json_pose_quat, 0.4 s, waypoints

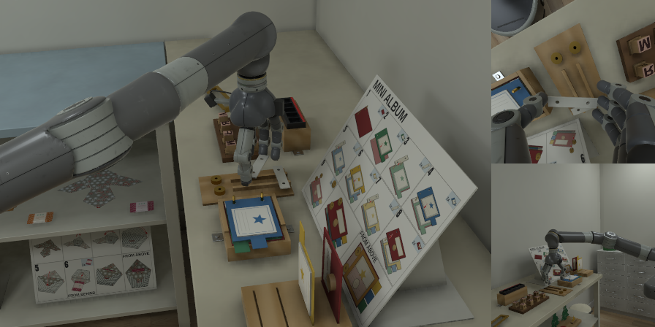R 664 393 76, 1 1 -100, 33 94 1, 91, tips 0 -58 176, 30 51 178, 0 56 178, -30 50 178. Base. Camera 662 -726 746, -1 86 -52, 100 0 -3
{"arm": {"position": [0.664, 0.393, 0.076], "rotation": [0.004, 0.168, 0.986, 0.005], "gripper": 0.091, "thumb": [0.000, -0.058, 0.176], "index": [0.030, 0.051, 0.178], "middle": [0.000, 0.056, 0.178], "ring": [-0.030, 0.050, 0.178]}, "base": [0.000, 0.000, 0.000]}

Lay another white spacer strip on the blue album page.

{"arm": {"position": [0.655, 0.371, 0.086], "rotation": [0.005, 0.393, 0.920, 0.003], "gripper": 0.075, "thumb": [0.000, -0.053, 0.176], "index": [0.030, 0.049, 0.178], "middle": [0.000, 0.050, 0.178], "ring": [-0.030, 0.049, 0.178]}}
